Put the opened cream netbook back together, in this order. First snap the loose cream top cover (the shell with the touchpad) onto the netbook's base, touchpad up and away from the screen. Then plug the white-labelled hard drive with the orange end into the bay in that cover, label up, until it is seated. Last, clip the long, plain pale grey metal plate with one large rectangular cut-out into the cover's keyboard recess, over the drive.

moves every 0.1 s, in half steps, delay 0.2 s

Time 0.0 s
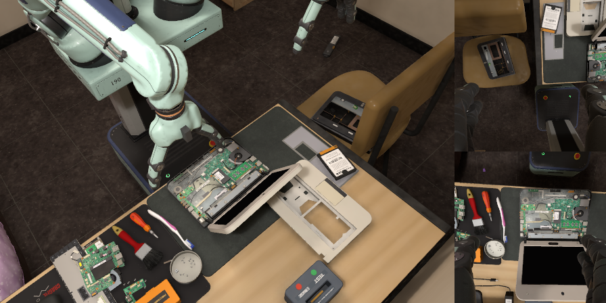C555 R461681372500600500577500564153t500408677i515590678m485590678e395573416 L550661454500600500423500436152t500592677i515409678m485409678e506564527

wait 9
R498500499 L500500500500502500500
R487500490 L499502494500510500500t500496500i500504500m500504500
R473500479 L500506484500522500500t500493500i500508500m500508500
R458500466 L497512475500534500500t500490500i500510500m500510500
R446500455 L496518466500544500500t500490500i500510500m500510500
R437500447 L497522459500554500500t500491500i500510500m500510500
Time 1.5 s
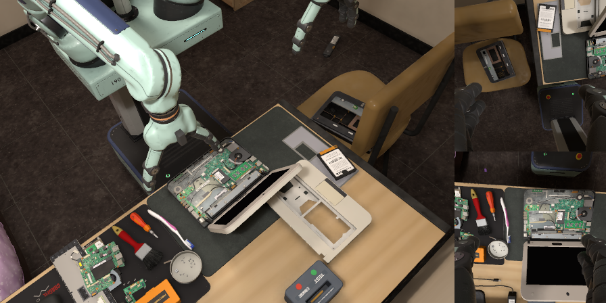C555 R456682367500600500577500564153t500408677i515590678m485590678e392573415 L549662451500600500414500449145t500585677i515418678m485418678e507566524

R431500442 L498524455498558499500t500493500i500510500m500510500
R428500440 L497528452498560499500t500494500i500510500m500510500
R426498441 L499530450498560499500t500494500i500511500m500511500
R426500441 L498532448498560499500t500493500i500511500m500511500
R429500441 L498536448498560499500t500493500i500511500m500511500
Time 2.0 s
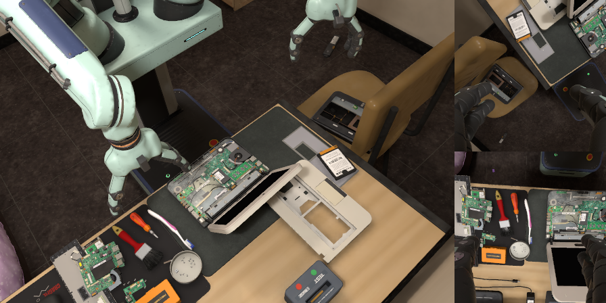C555 R437681352500600500577500564153t500408677i515590678m485590678e382574411 L549669439500600500400500501116t500572677i515433678m485433678e512573515

R434500445 L498538448498560499500t500492500i500511500m500511500
R441500453 L500538449498558499500t500492500i500511500m500511500
R455500464 L498538448498558499500t500491499i500512497m500512497
R467500474 L498540448500560500500t500491499i500512492m500512492
R483500486 L500542446498560499500t500491500i500511488m500511488
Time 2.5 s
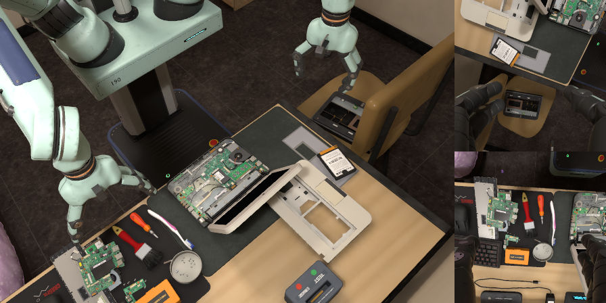C555 R421681338500600500577500564153t500408677i515590678m485590678e376577407 L548679424500600499416501554087t500560677i515451678m485451678e516583503

L498544448497558500500t500491500i500505492m500505492
L497544449497558500500t500490496i500503494m500503494
L499546450498558499500t500490491
L496548451498560499500t500491491
L496548451498560499500t500494502i500504499m500504499e508560461
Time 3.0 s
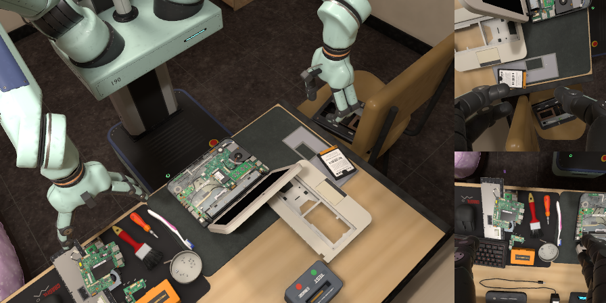C555 R419681337500600500577500564153t500408677i515590678m485590678e375577406 L548691410499600499458501591060t500545673i515462665m485462665e519597491

R500500500 L496548453497558500500t500502501i500499500m500499500
L496548456499558502500t500499494
L495548458498558499500t500495495i500502500m500502500
L494548459498558499500t500499496i500499500m500499500
L495542468498550499500t500500498
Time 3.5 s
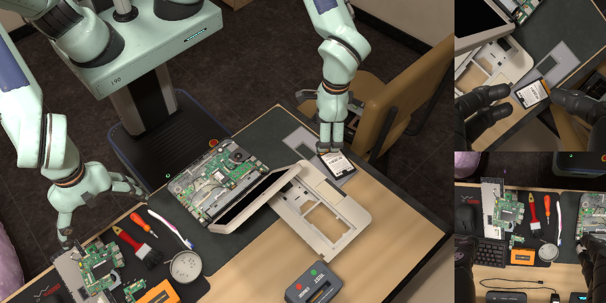C555 R419682337500600500577500564153t500408677i515590678m485590678e375577406 L547705398498600499512501599053t500539666i515463665m485463665e519614480

L496536473498542499500
L496530476498538499500
L495530478499538502500
L493530479499538502500
L494532482500536500500
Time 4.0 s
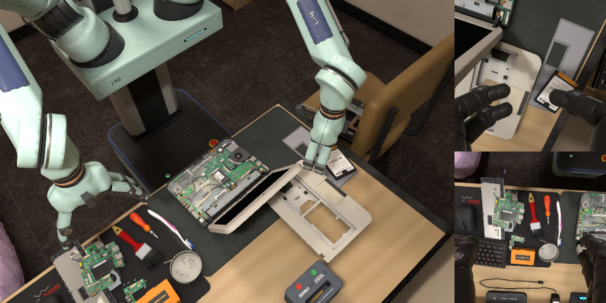C555 R419681337500600500577500564153t500408677i515590678m485590678e375577406 L545714390497600499551502586054t500539664i515462665m485462665e516627472

L488532483501534498500
L488528483500532497500
L490520487500526497500i500498501
L492514491501518498500
R503500500 L494506495
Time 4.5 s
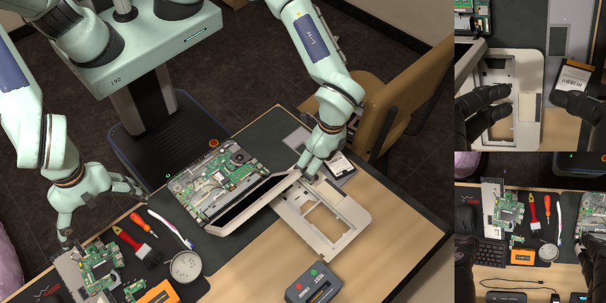C555 R419681337500600500577500564153t500408677i515590678m485590678e375577406 L544722386497600499574503567054t500539664i515463665m485462665e513637468

L494502498501502498500
R500500500
hold
L496502499
L500518500i500498499
L505536504501500498500
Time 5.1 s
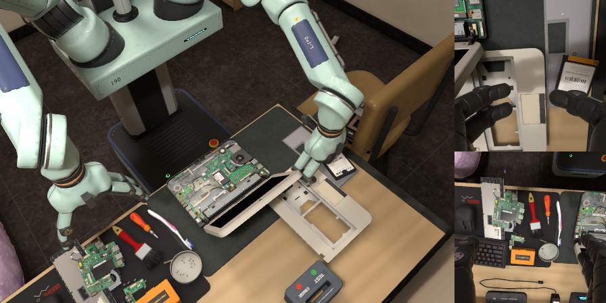C555 R419681336500600500577500564153t500408677i515590678m485590678e375577406 L544723386496600500577503564054t500539664i515463666m485462665e512638467

R500500500 L503546502i500498499
L498544499i500499500
L498534499i500501500
L498522499
L501514498
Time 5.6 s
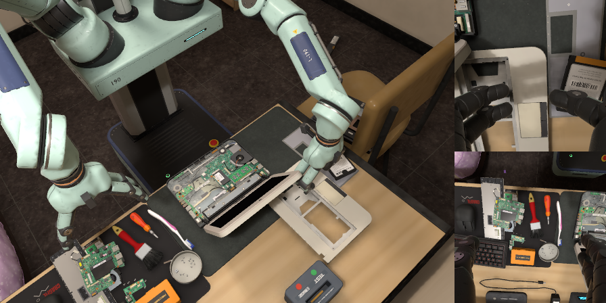C555 R419681337500600500577500564153t500408677i515590678m485590678e375577406 L544733386497600500577502564055t500539664i515461665m485462665e511646465

L498512499
L497508498
L497504498
hold
hold
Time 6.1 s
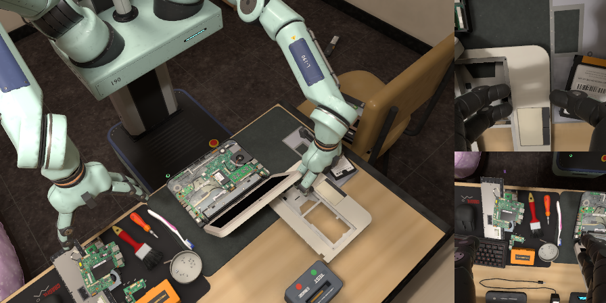C555 R419681337500600500577500564153t500408677i515590678m485590678e376577406 L544736386497600500577502564055t500539664i515462665m485462665e510648465

Li500504495m500504495
Li500505495m500505495
L500502500i500505496m500505496
Li500504499m500500499
Lt500491498i500504499m500504499
Lt500482494i500510497m500510497
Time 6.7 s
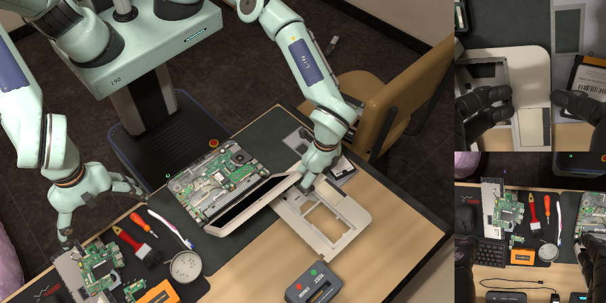C555 R419681337500600500577500564153t500408677i515590678m485590678e375577406 L544736386497600500577502564051t500540664i515466660m485466660e510648465

L500502500t500476490i500515494m500516494
Lt500478492i500516494
Lt500479491i500518492m500518492
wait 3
L498502499
L498500499
L501498498
L505494497
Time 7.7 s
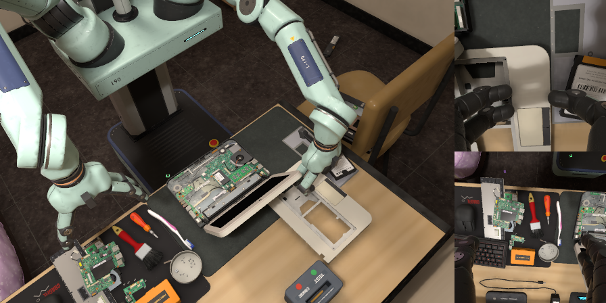C555 R419681337500600500577500564153t500408677i515590678m485590678e375577406 L544736386497600500577502564048t500537662i515466661m485466661e509649465

L511488493498500499500
L516482490495500496500
L524474486491500495500
L531468484488500496500
L535464479487500494500
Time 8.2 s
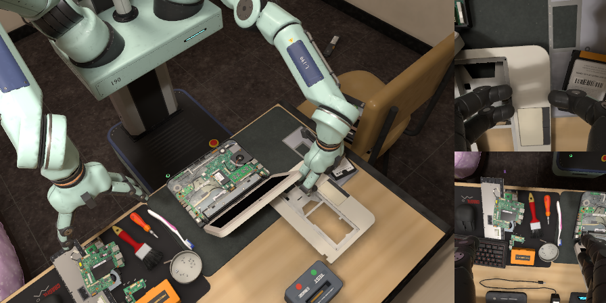C555 R419682336500600500577500564153t500408677i515590678m485590678e375577406 L546733384499600498577502564048t500537662i515466661m485466660e508649464

L533466478488500493500
L521478486492500494500
hold
L501498498
hold
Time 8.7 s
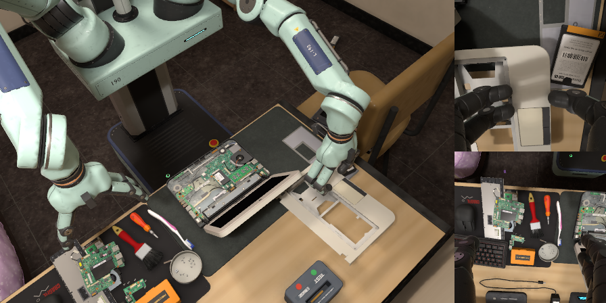C555 R419681337500600500577500564153t500408677i515590678m485590678e375577406 L554726380504599490577504563048t500537663i515466660m485466660e510646465

hold
L506486502499492502500
L511470506499480502500
L516452512500468500500
L518440517502460501500
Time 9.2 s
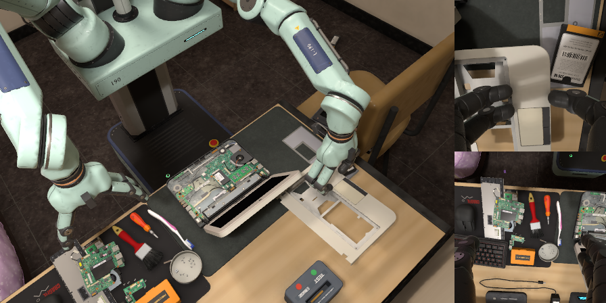C555 R419682336500600500577500564153t500408677i515590678m485590678e375577406 L554724380504599490574504567048t500537663i515466660m485466660e511644466

L518430519502452501500
L517424521502448501500
L509420525502446501500
L499422527502446501500
L485430529502450501500e513426528
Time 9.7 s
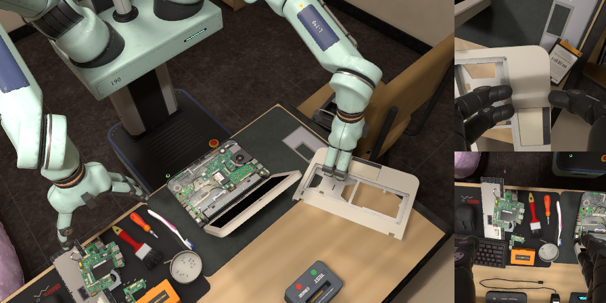C555 R419682337500600500577500564153t500408677i515590678m485590678e375577406 L559706385507600493540504592048t500537663i515466660m485466660e512631468

L473438527500456503500e510426529
L460448527500462503500e504422534
L446454529502468501500
L432460530502472501500
L420468531500474503500
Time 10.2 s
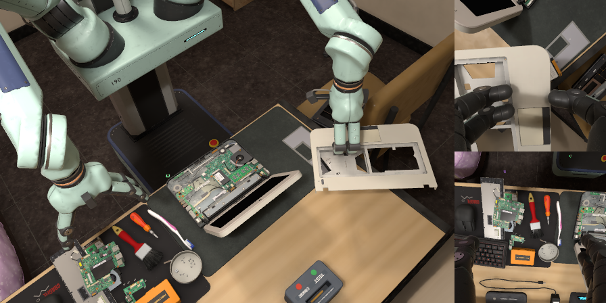C555 R419682337500600500577500564153t500408677i515590678m485590678e375578406 L552690392508600497498503600048t500537663i515466660m485466660e514610477

L408476529502474504500
L402486527502476504500
L397496523500476503500
L397506520500476503500
L398512516500478503500e478474505
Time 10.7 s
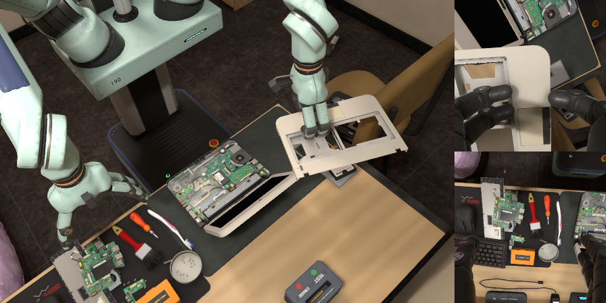C555 R419682336500600500577500564153t500408677i515590678m485590678e375578406 L529684400506600500474502597048t500537663i515466660m485466660e508591486

L402522511500478503500t500479492m500518492
L403532510500478503500
L404538505500478503500
L405544501500480503500
L408550496500484503500
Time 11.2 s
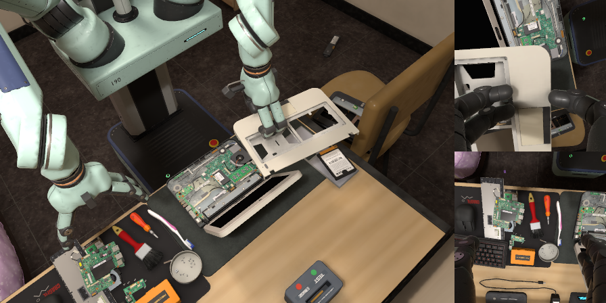C555 R419681337500600500577500564153t500408677i515590678m485590678e375578406 L501690403504600501454501589048t500538663i515467660m485467660e501587484

L413556494500486503500
L418560491498488503500
L420564488498492503500t500477490i500515494
L423568485499494502500e471538456
L426570484499496502500
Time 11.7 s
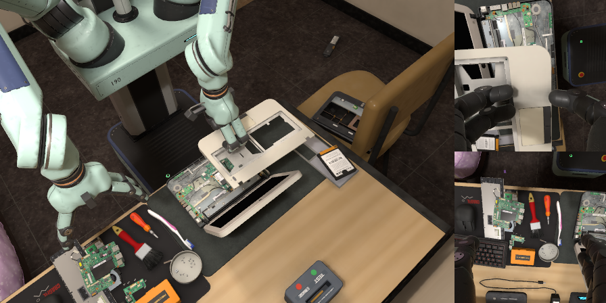C555 R419681337500600500577500564153t500408677i515590678m485590678e375578406 L477705401502600501442500581048t500538664i515468660m485468660e492592475

L431566484499496502500
L443558485499496502500
L456544488
L468532492499500502500
L482514496
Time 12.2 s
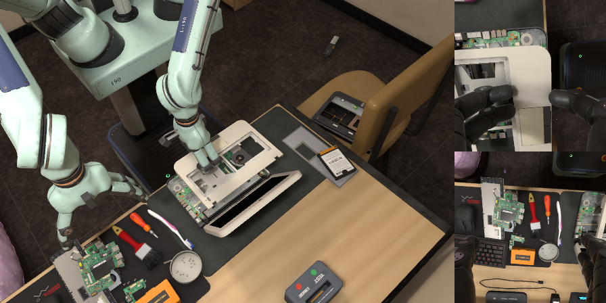C555 R419682336500600500577500564153t500408677i515590678m485590678e375577406 L459722397501600502438499579048t500538664i515468660m485468660e484603464

hold
L500498500
hold
L498502499
L493508492502500501500
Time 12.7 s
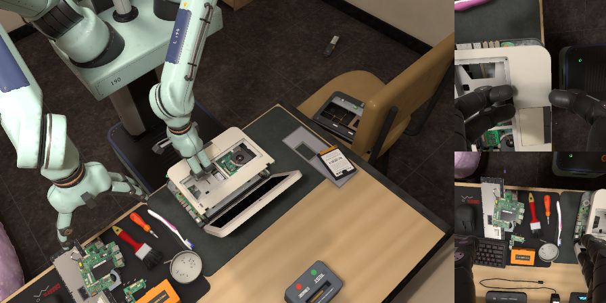C555 R419681337500600500577500564153t500408677i515590678m485590678e375577406 L456725396500600501438499579048t500538664i515468660m485468660e483604463

L486514486506498502500
L487516487506498502500
L492516491504500501500
L498516496
L498516499
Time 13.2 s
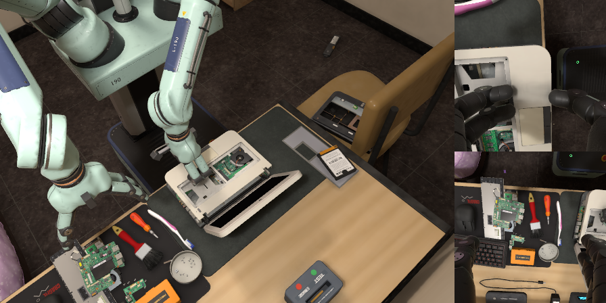C555 R419682336500600500577500564153t500408677i515590678m485590678e375577406 L453729394498600505438495578048t500538664i515468660m485468660e481610460

L500514500
L500510500499500502500
L502508501500500503500
L502508501503500505500
L501510498503500505500
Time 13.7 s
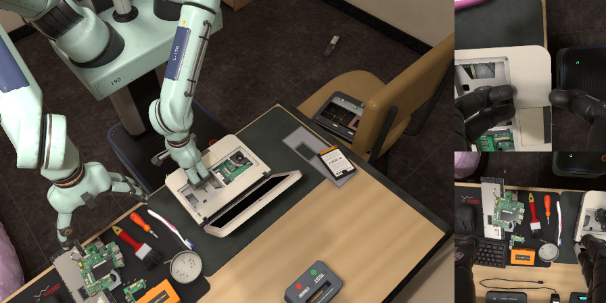C555 R419681337500600500577500564153t500408677i515590678m485590678e375577406 L453732394497600505438494578048t500538664i515468660m485468660e481613459

L500514500503500505500t500477489i500514496m500516493
L502520501
L502524501503500502500
L502526501t500476488i500514495m500513496
L500524503
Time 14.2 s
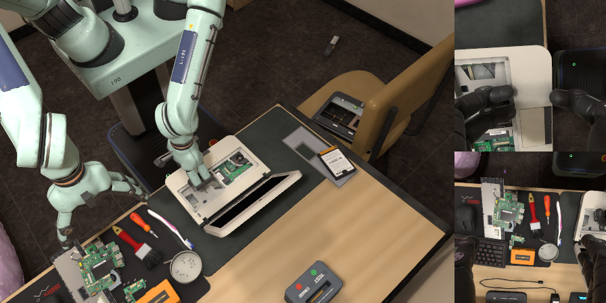C555 R419681337500600500577500564153t500408677i515590678m485590678e375577406 L453733393493600507438490578048t500540664i515469658m485469657e483616458

L499514504500500497500t500478490i500510497m500511498
L499504504497500495500t500480492i500508498m500509499
L498496503495500493500
L499490502497500495500
L500490500498500496500t500482493i500510496
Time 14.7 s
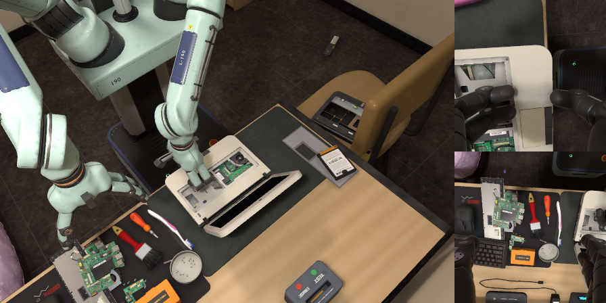C555 R419682337500600500577500564153t500408677i515590678m485590678e375578406 L453733394495600506438492578048t500539663i515469659m485469658e481614458

hold
Lt500484494i500512495m500512496
hold
hold
L500502500
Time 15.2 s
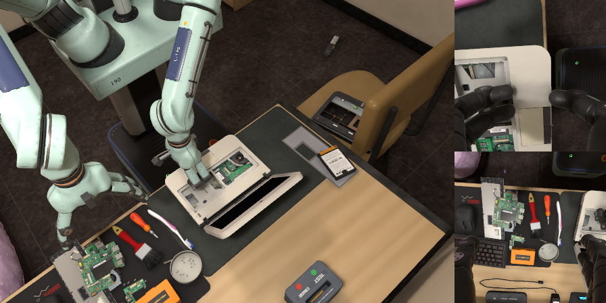C555 R419681336500600500577500564153t500408677i515590678m485590678e375577406 L453732394497600506438494578048t500538663i515468660m485467660e481613459

L500504500t500488495i500509496m500509496
Lt500496499i500503499m500503499
L502500501500500500500t500500501i500499500m500499500
L502494501
L500490500t500501501i500498500m500498500
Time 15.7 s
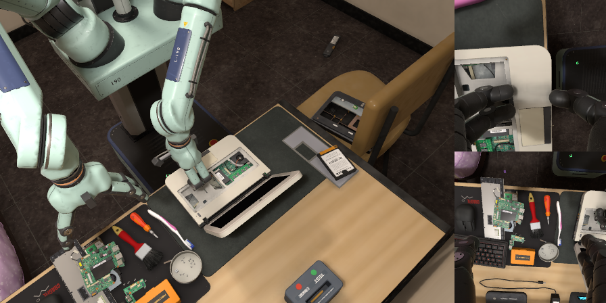C555 R419681337500600500577500564153t500408677i515590678m485590678e375577406 L453733394497600505438494578048t500539663i515468660m485468660e481613459

L500482500t500502502i500498500m500498501
L501476498t500505506i500496502m500496504
L501468498t500510508i500491509m500493510e507482511
L503466502t500505504i500493508
L516476502500494500500t500499500i500497505m500497505
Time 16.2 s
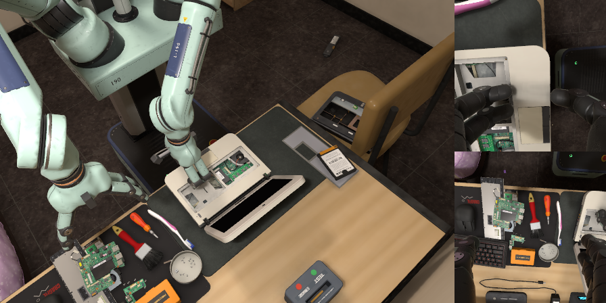C555 R419681337500600500577500564153t500408677i515590678m485590678e375577406 L453728393497600505438494578059t500544669i515463664m485462664e481610460

L532484502500486500500t500495497
L555488505500478500500t500496497
L572488506500472500500t500497497
L587486506498468499500t500500499
L595486506498466499500
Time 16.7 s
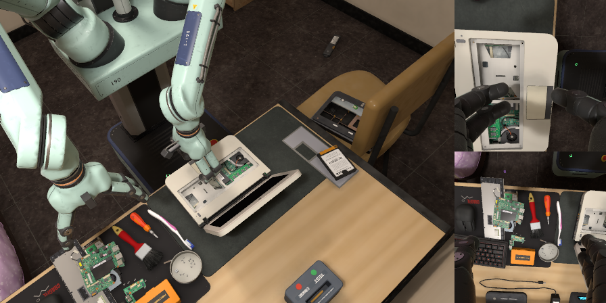C555 R419682337500600500577500564153t500408677i515590678m485590678e375578406 L464723394496600504427494568060t500542668i515459669m485459669e487606464

L600488506501466498500
L602492507501468498500
L602494504498468499500
L602494504498470499500e545508520
L600496506498470499500e543510519
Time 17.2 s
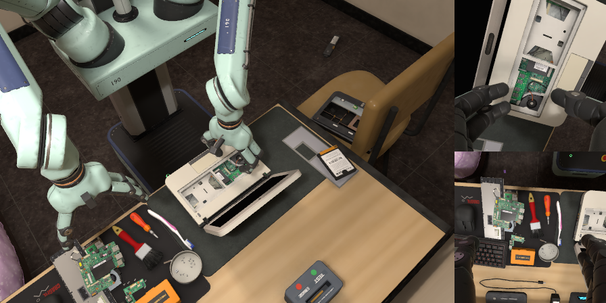C555 R419682336500600500577500564153t500408677i515590678m485590678e375577406 L491720396496600503409495542060t500542668i515459669m485459669e498604470

L600498506500470497500e538512517
L600500506500470497500
L602502504500470497500
L602504504500468500500
L600506503500468500500
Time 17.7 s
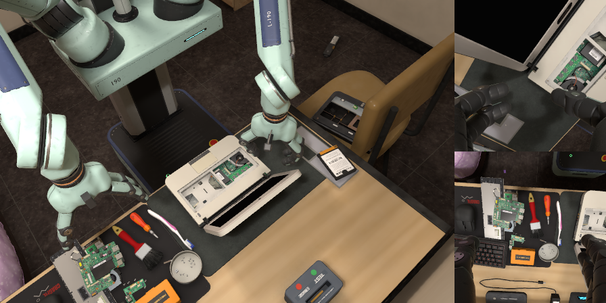C555 R419681337500600500577500564153t500408677i515590678m485590678e375577406 L519720397497600501401497515060t500542668i515459669m485459669e509608474

L600510506500466497500
L599510504500466497500
L597512503500466497500
L598516502500464497500
L588518501500464497500
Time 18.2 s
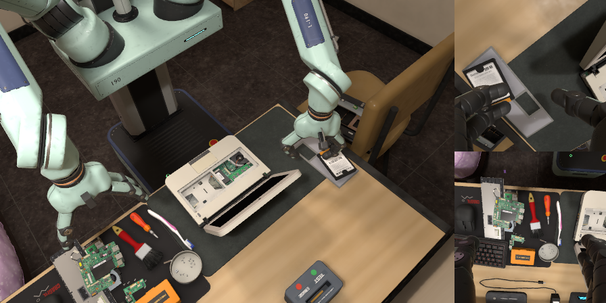C555 R419681337500600500577500564153t500408677i515590678m485590678e375577406 L546722399497600501402498483060t500542668i515459669m485459669e516620474

L573518502500468497500
L550514501500476497500
L531510499500484497500
L514504498
L503500500498498499500
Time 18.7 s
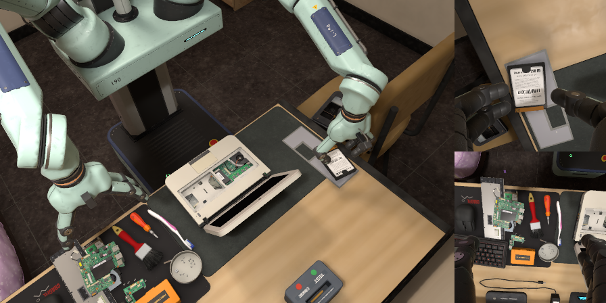C555 R419681337500600500577500564153t500408677i515590678m485590678e375577406 L563726399499600500409499458060t500542668i515459669m485459669e518635472

L500498500
hold
L500504500
L499514502
L498524503
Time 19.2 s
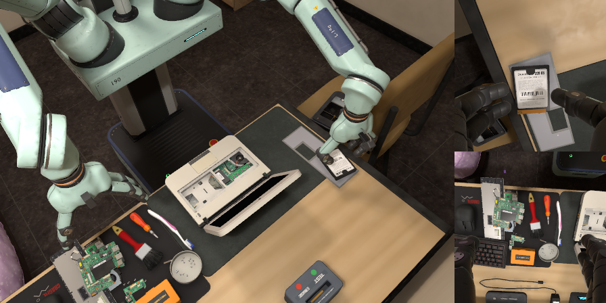C555 R419682337500600500577500564153t500408677i515590678m485590678e375577406 L563726399499600500410499457060t500542668i515459669m485459669e518635472

L496530502
L497530500
L500528500
L500526500
L500520500500500497500
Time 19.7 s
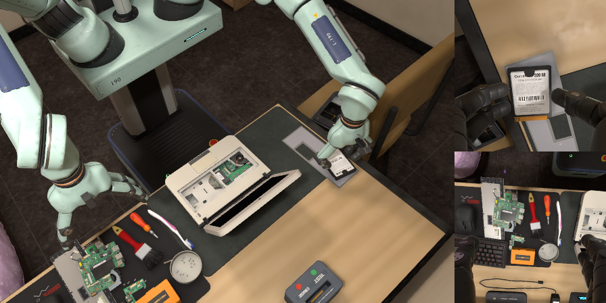C555 R419681337500600500577500564153t500408677i515590678m485590678e375577406 L563734399499600500410499457060t500542668i515459669m485459669e519639472

L500512500
L500506500500500500500
Lm500501499
hold
Lt500499501i500501500m500501500
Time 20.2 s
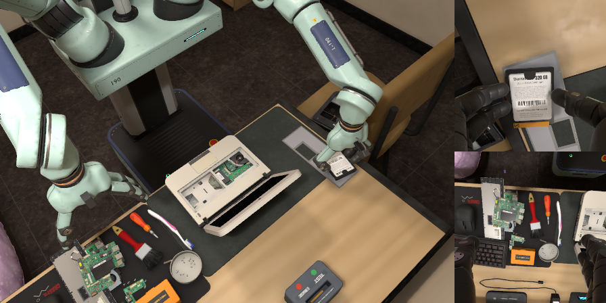C555 R419681337500600500577500564153t500408677i515590678m485590678e375577406 L563736399500600499410499457060t500542667i515459669m485459669e519640472

Lt500496500i500503499m500503500
Lt500495500
hold
Li500503500m500503500
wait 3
L500504500
L500502500
L500500500
hold
L500498500
hold
L500498500i500502499
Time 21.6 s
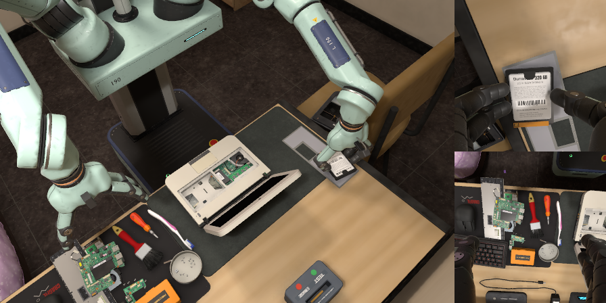C555 R419681337500600500577500564153t500408677i515590678m485590678e375578406 L563736399499600499410499457058t500540668i515460669m485460669e519640472

L499498502m500502499
L500494500t500498499i500502499
L497488498t500498499m500502499
L495482496t500498499i500502499m500502499
L494476495t500498499i500502499m500503499
